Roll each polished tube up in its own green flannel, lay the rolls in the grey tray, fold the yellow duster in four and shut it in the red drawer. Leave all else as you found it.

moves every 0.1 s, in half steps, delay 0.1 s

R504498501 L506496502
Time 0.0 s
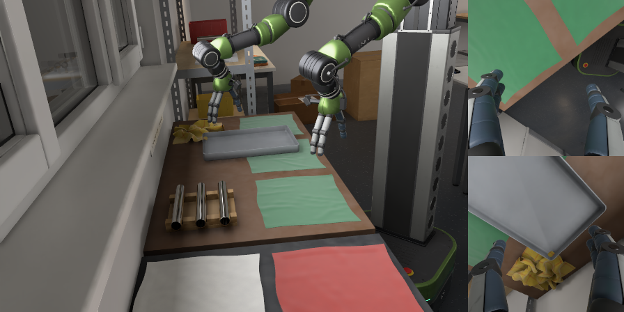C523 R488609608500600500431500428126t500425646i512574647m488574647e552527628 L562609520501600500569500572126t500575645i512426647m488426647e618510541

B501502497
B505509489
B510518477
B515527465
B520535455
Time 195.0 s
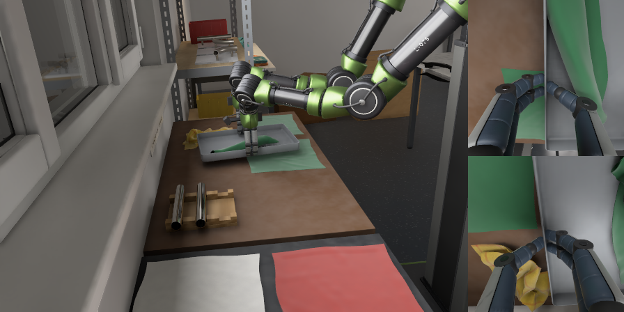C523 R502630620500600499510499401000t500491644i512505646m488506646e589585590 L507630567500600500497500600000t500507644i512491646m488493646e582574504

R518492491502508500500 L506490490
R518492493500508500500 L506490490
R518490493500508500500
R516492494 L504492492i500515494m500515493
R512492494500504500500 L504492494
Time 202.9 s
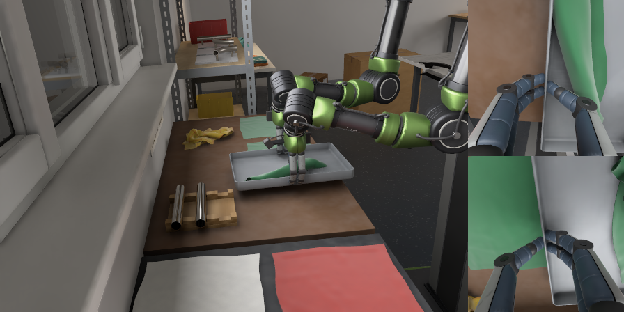C523 R532628558500600500504500400000t500491644i512505646m488506646e613585569 L534628504500600500497500600000t500507644i512492647m488493646e618585468

B500511500
B500511500
B500511500
B500511500
B500510500
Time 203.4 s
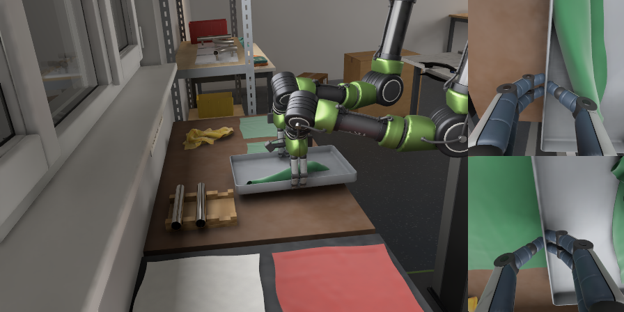C523 R532628552500600500504500400000t500491644i512505646m488506646e613585564 L534628498500600500497500600000t500507644i512492647m488493646e618585462

B500509500
B500508500
B500507500
B500507500
B500506500
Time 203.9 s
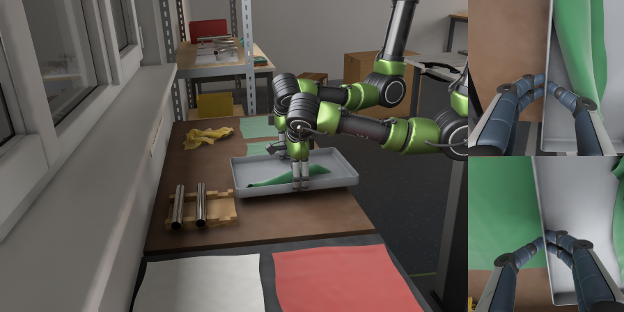C523 R532628548500600500504500400000t500491644i512505646m488506646e613585559 L534628494500600500497500600000t500507644i512492647m488493646e618585458

B500505500
B500503501
Lm500517491 B500502500
hold
hold
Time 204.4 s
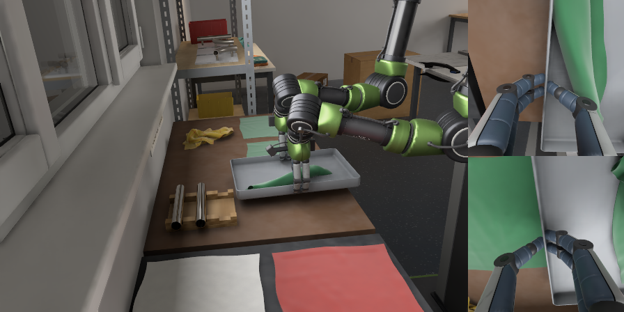C523 R532628546500600500504500400000t500491644i512505646m488506646e613585558 L534628492500600500497500600000t500507644i512492647m488493646e618585457

hold
B500501501
hold
B500502500
B500502500
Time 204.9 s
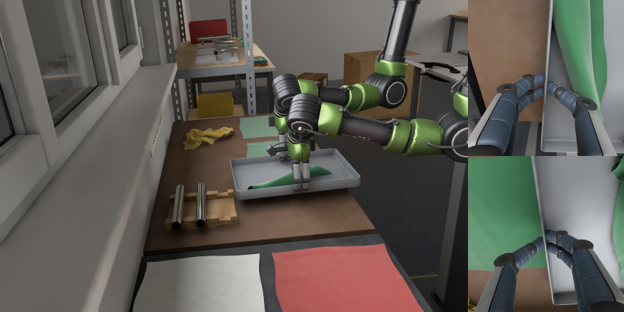C523 R532628546500600500504500400000t500491644i512505646m488506646e613585557 L534628492500600500497500600000t500507644i512492647m488493646e619585456

B500503500
B500503500
B500503500
B500503500
B500503500
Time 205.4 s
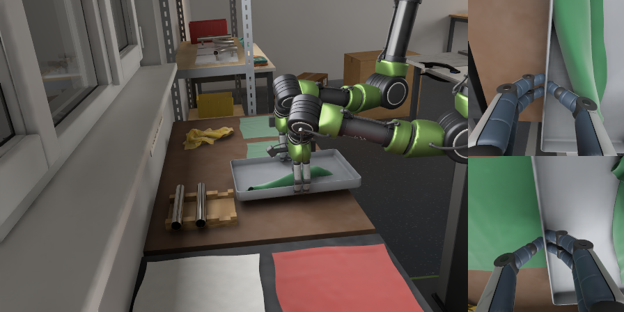C523 R532628544500600500504500400000t500491644i512505646m488506646e613585556 L534628490500600500497500600000t500507644i512492647m488493646e619585455

B500504500
B500504500
B500505500
B500505500
B500505500
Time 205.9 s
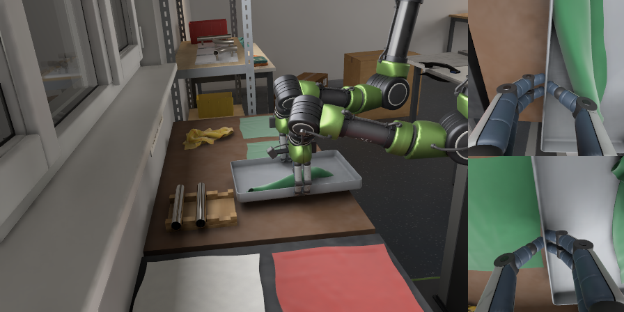C523 R532628542500600500504500400000t500491644i512505646m488506646e613585553 L534628488500600500496500600000t500507644i512492647m488493646e619585452

B500505500
B500505500
B500505500
B500505500
Rt500519490i500482490 B500506500
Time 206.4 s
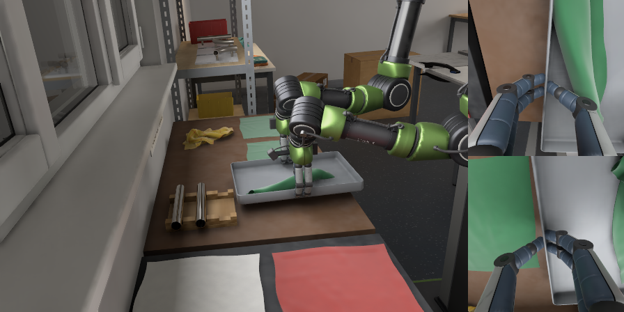C523 R532628539500600500504500400000t500491644i512505646m488506646e614585551 L534628486500600500496500600000t500507644i512492647m488493646e619585450

B500506500
B500506500
B500505500
B500505500
B500506500
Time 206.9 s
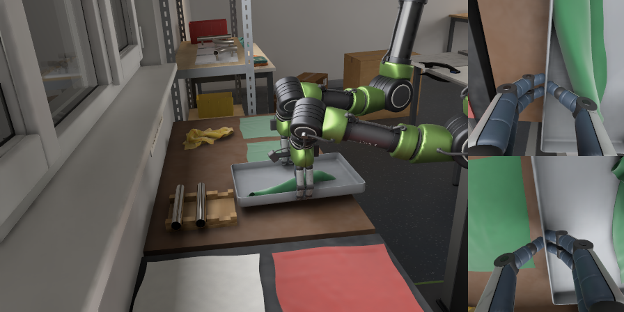C523 R532628536500600500504500400000t500491644i512505646m488506646e614585548 L534628482500600500496500600000t500507644i512492647m488493646e619585447

B500506500
B500505500
B500505500
B500505500
B500505500
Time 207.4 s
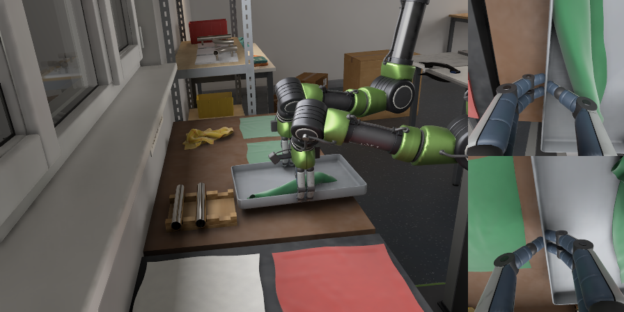C523 R533628533500600500504500400000t500491644i512505646m488506646e614585545 L534628479500600500496500600000t500507644i512492647m488493646e619585444

B500505501
B500505501
B500504500
B500504500
B500504500
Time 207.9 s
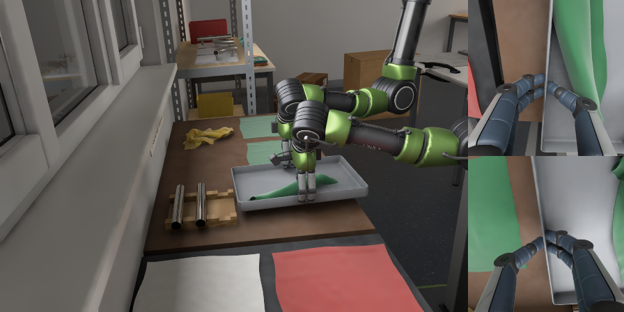C523 R533628531500600500504500400000t500491644i512505646m488506646e614585543 L535628477500600500496500600000t500507644i512492647m488493646e619585441

B500504500
B500503500
B500503500
B500503500
hold
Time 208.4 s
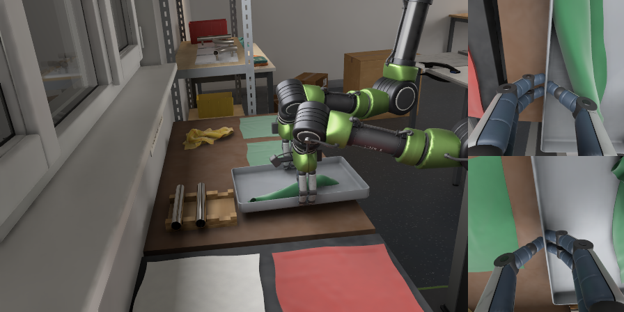C523 R533628529500600500504500400000t500491644i512505646m488506646e614585541 L535628475500600500496500600000t500507644i512492647m488493646e619585440

B500502500
hold
hold
hold
B500501500
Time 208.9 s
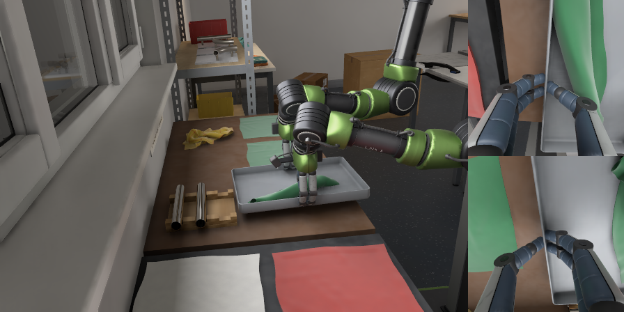C523 R533628529500600500504500400000t500491644i512505646m488506646e614585540 L535628475500600500496500600000t500507644i512492647m488493646e619585439

B500506500
B500516500
B500525500
B500523500
hold
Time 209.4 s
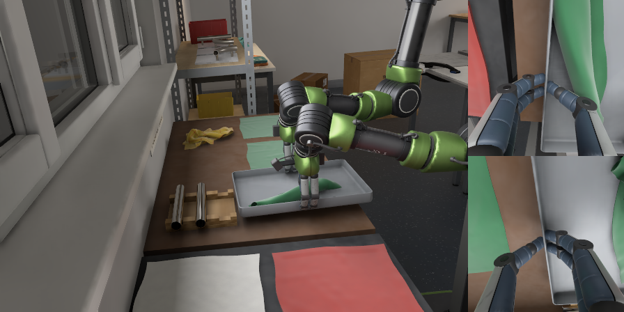C523 R533628520500600500504500400000t500491644i512505646m488506646e614585532 L535628466500600500496500600000t500507644i512492647m488493646e620585431

hold
hold
hold
hold
hold
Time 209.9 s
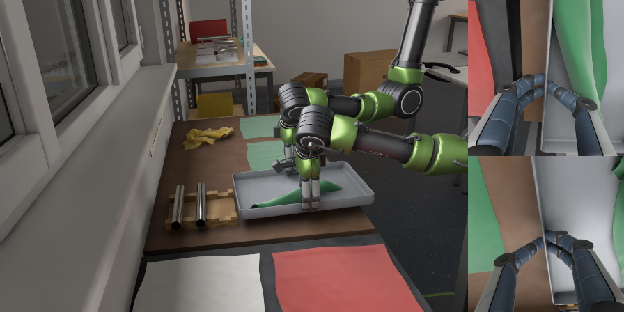C523 R533628521500600499504499400000t500491644i512505646m488506646e614585532 L535628467500600500496500600000t500507644i512492647m488493646e619585431

hold
hold
hold
hold
R502500502 L502498502
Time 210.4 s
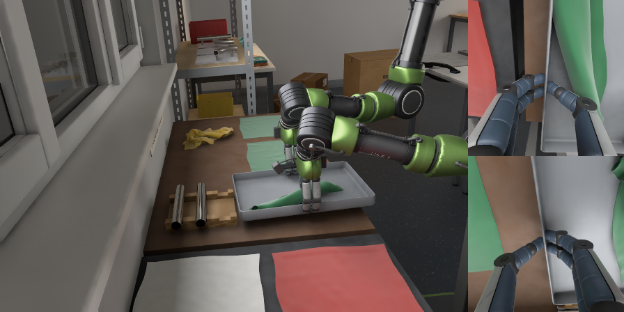C523 R533628520500600500504500400000t500491644i512505646m488506646e614585532 L535628466500600500496500600000t500507644i512492647m488493646e620585431

R502502500 L502500500
R502504498 L502504498
R502508498 L502508498
R502512500 L502512500
R502516500 L502514500
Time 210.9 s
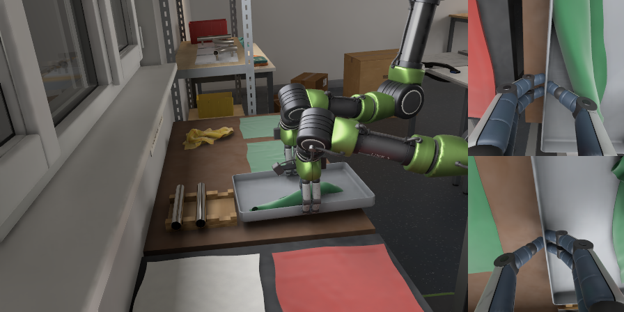C523 R533630520500600500504500400000t500491644i512505646m488506646e614585532 L535630466500600500496500600000t500507644i512492647m488493646e620585431

R502516500 L502516500
R502518500 L502516500
R502516500 L502514500
R502514500 L502512500
R502510500 L502508500
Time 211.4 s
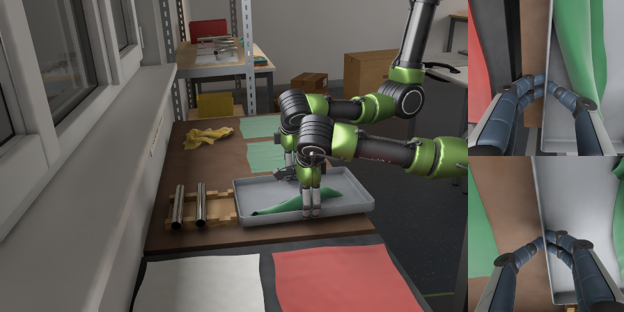C523 R533633520500600500504500400000t500491644i512505646m488506646e615585532 L535633466500600500496500600000t500507644i512492647m488493646e620585430

R502506500 L502506500
hold
R502500500
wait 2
L502498500
R502500500
R502502500 L502500500
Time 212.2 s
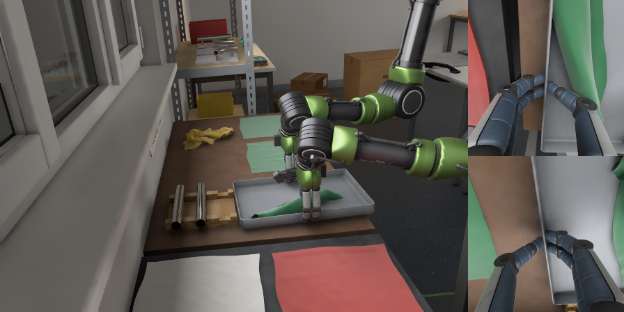C523 R533634520500600500504500400000t500491644i512505646m488506646e615585532 L535634466500600500496500600000t500507644i512492647m488493646e620585430

L502502500
R502502500
R502502500 L502502500
R502504500
L502502500
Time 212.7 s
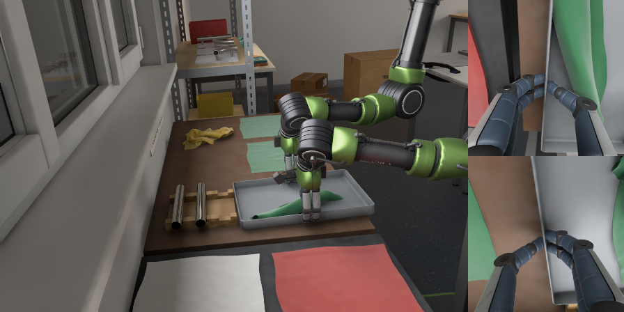C523 R533635520500600500504500400000t500491644i512505646m488506646e615585532 L535635466500600500496500600000t500507644i512492647m488493646e620585430

R502502500 L502502500
R502502500 L502502500
R502504500 L502502500
L502502500
R502498500 L502498500
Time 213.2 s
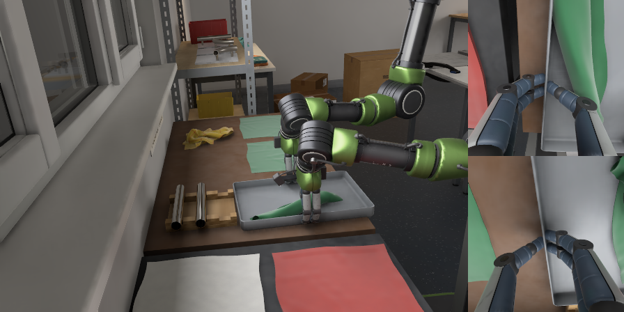C523 R533636520500600500504500400000t500491644i512505646m488506646e615585532 L535636466500600500496500600000t500507644i512492647m488493646e620585430

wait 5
Rt500516492i500485492m500485493 Lt500483490i500512494m500514493
Rt500507497i500494497m500494497 Lt500493497i500505498m500506498
Rt500499500i500501500m500501500 Lt500501500i500499500m500499500
Rt500498500i500502500m500502500 Lt500502500i500498500m500498500
R502500500t500497500i500503500m500503500 Lt500503500i500497500m500497500
Rt500497500i500503500m500504500 Lt500503500i500496500m500496500
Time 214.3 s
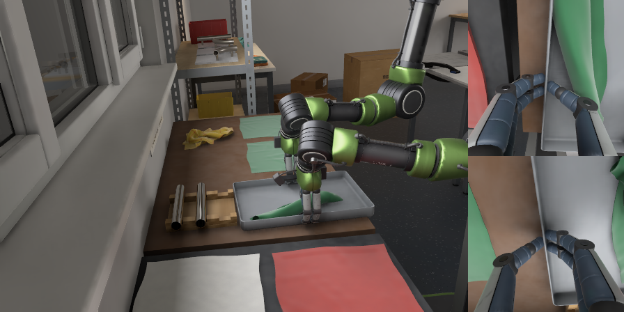C523 R533635520500600500504500400002t500489645i512508646m488508646e615585532 L535636466500600500496500600002t500510644i512490647m488491646e620585430

Rt500494500i500507500m500506500 Lt500505500i500495500m500495500
Rt500496500 Lt500504501
Rm500504500 Lt500504501
hold
Rt500500501
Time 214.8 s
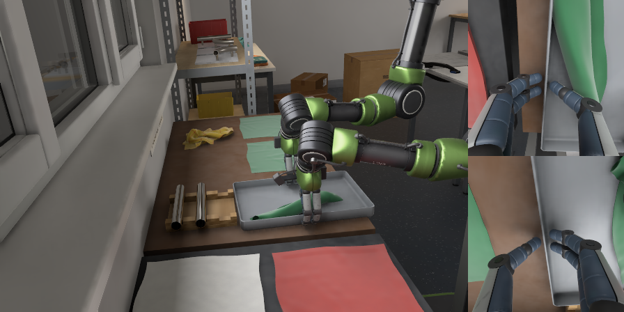C523 R533636520500600500504500400014t500484645i512514646m488514646e615585532 L535636466500600501496499600013t500515645i512485647m488486646e620585430

R502496500 L500498500
R502494500 L500494500
R502488500 L500486500
R502482500 L502480500
R502476500 L502472500
R502472500 L502468500
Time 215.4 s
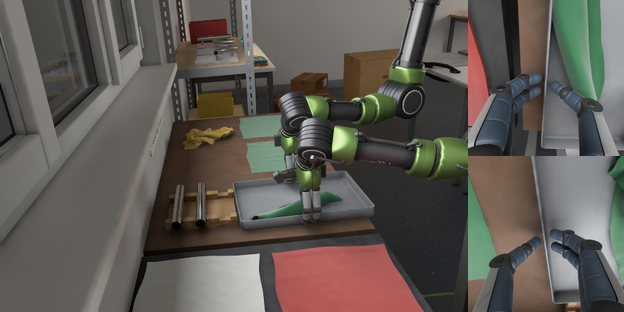C523 R533633520500600500504500400014t500484646i512514646m488515646e615585532 L535633466500600501496499600013t500515645i512485647m488486646e620585430

R500470500 L502464500
R500468498 L502462498
R500470496500498500500 L506464492500496500500
R500470490500494502500t500498500i500503500m500503500 L509466484500488500500t500503501i500497500m500497501
R501474482500488504500t500489500i500512500m500511500 L515468472500480500500t500508501i500493500m500492501
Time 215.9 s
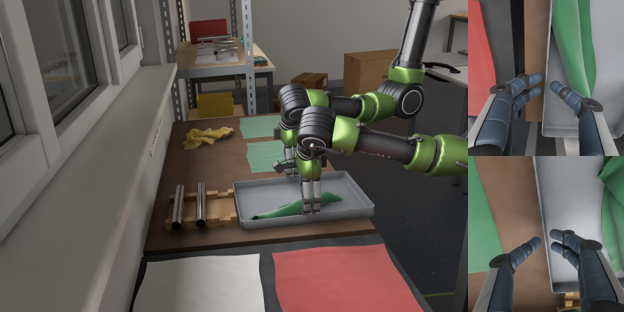C523 R533628519500600500505500400014t500484646i512515646m488515646e614585532 L535627465500600501494499600014t500516645i512484647m488485646e620585430

R499476472502484506500t500481500i500520501m500519501 L521470461500470500500t500507500m500493500
R499480464502480508500t500482499i500518500m500518500 L526474451500462500500
R497482458502476510500t500488500i500512500 L530476443500456500500
R497484456502474510500t500495500 L530476437500452500500m500499500
R495484456502474510500 L532476435498452498500
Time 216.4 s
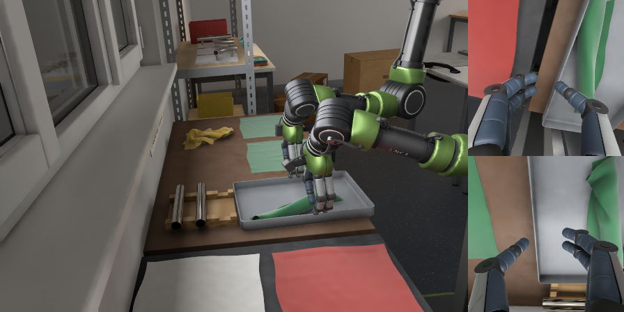C523 R532624513495600501518502402054t500464646i512535647m488535646e615585531 L540622456500600501470499596027t500523645i512478647m488479646e629586428

R495482456502474510500 L532478435498450498500
R495482456502474510500m500501500 L532478435498452500500
R497484458500476510500 L530480439500454500500
R497486462500478508500 L528480445500458500500
R499488468500482508500 L523484457500466500500
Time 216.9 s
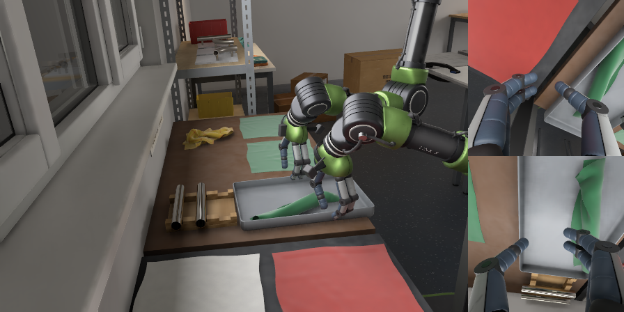C523 R531621504488599500534504406055t500463646i512535647m488536646e617585530 L545618444500600501442499581028t500523645i512478647m488478646e639586427

R499492478500486506500 L517488467498476500500
R500496486 L511494480498486500500
R500498494 L506496490498492500500
R502498498500498500500
hold
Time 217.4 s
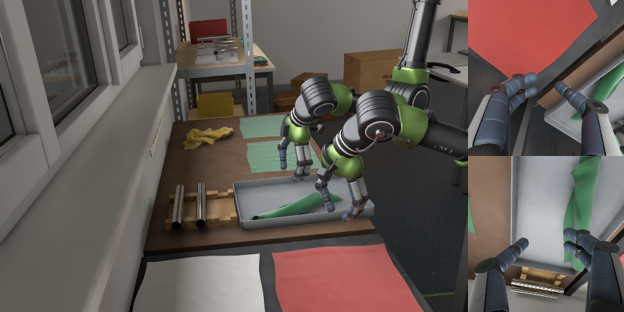C523 R530620501486599499540505408055t500463646i512535647m488536646e617585529 L547616439500600500433500574028t500523645i512478647m488478646e642586428

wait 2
R494496500500496500500t500505500i500495500m500495500 L500498506502502502500t500507500i500493500m500493500
R486494500502490500500 L500496512506502504500t500514500i500486500m500486500
R470490499502482500500t500505500i500495500 L495494522512504510500
R456486497504474498500t500504499 L493494530518506515500m500491500
R440480494504466498500t500510498i500493499m500493499 L489492540525508519500
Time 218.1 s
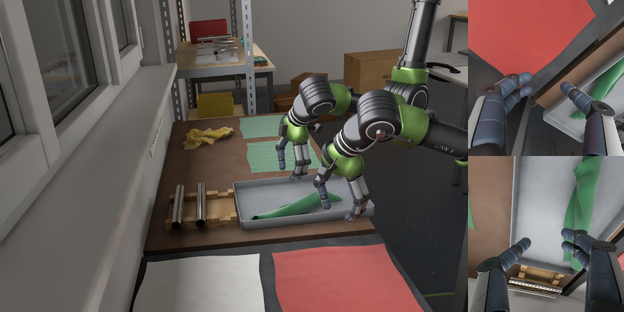C523 R527619501487599499547506412045t500469646i512531647m488531646e615585528 L547616442496600505435494575053t500536645i512465647m488466647e643586428

R428476492504458498500t500501500i500499500m500499500 L488492546529510521500
R422474491504454498500t500498500 L486490552533510523500
R418472493506452498500t500495501 L486490554533512525500
R418472493506452498500 L484492555533512525500
R416472493506450498500 L484492555533512527500
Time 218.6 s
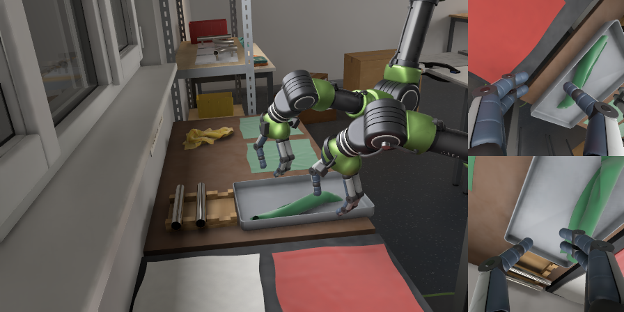C523 R514615499489599499569507428043t500469645i512529647m488530646e605582525 L544614451484596523442472576055t500537645i512464647m488464647e647586428

R416476489504450498500 L484492555535510527500
R414482489504450496500 L484494557535510525500
R412490485504452496500 L482498557535510525500
R409498481504452496500 L480504559535512523500
R407508477502452496500 L480512559535512523500
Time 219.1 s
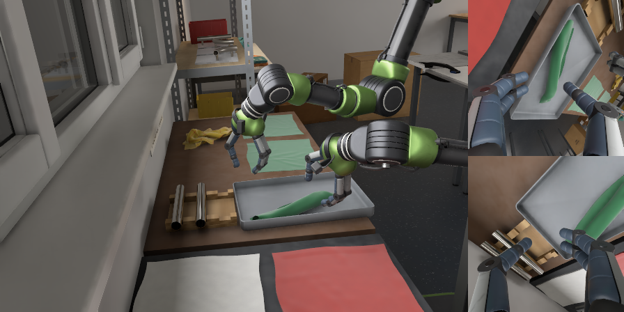C523 R497612497493600500589506454044t500469646i512529647m488530646e592577522 L540613463471584546454446571055t500537645i512464647m488464647e650585428

R405514473502452494500 L478518561537510521500
R403518473500452494500 L476522563537510521500
R405520471500452494500 L476524561537510521500
R411518475500456496500 L478522557533508519500
R421518477500460496500 L480520551529506517500
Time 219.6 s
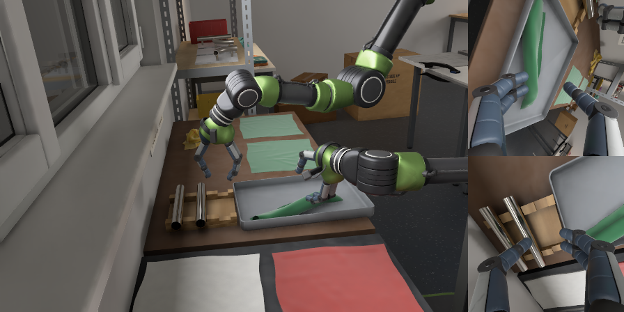C523 R478615492498600500599502485044t500469646i512529647m488530646e576567518 L535617475465566567469425558055t500537645i512464647m488464647e646586427

R439512482500468498500 L485516540524504513500
R458508487500478498500 L491510530518504511500
R476504493 L495506518
R490502498500494500500 L500502510
hold
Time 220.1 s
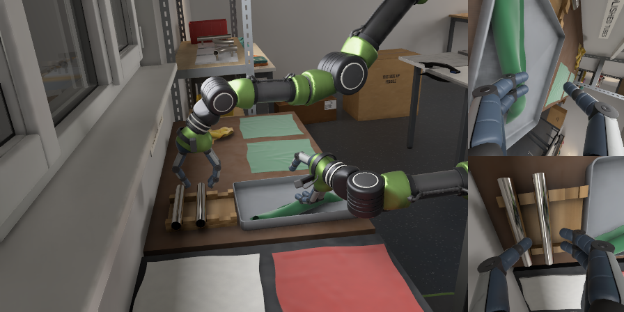C523 R468618489500600500600500503044t500469646i512529647m488530646e567559517 L532619482463554576476416548055t500537645i512464647m488464647e642586427

R502498500
R502498500
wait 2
L502502500
L502504500
L502506500
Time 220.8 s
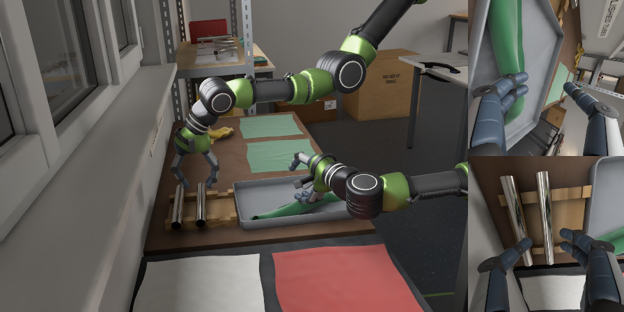C523 R467618489500600500600500503044t500469646i512529647m488530646e567558516 L532619482463553576477415548055t500537645i512464647m488464647e642586427

L502506502
L502506502
L502506502
L502506500
L502506500
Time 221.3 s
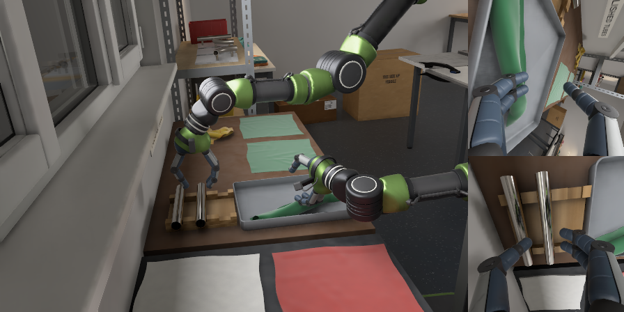C523 R467618489500600500600500503044t500469646i512529647m488530646e567558516 L532621482463553576477415548055t500537645i512464647m488464647e641586427

L502506500
L502508500
L502508500
L502508500
L502506500
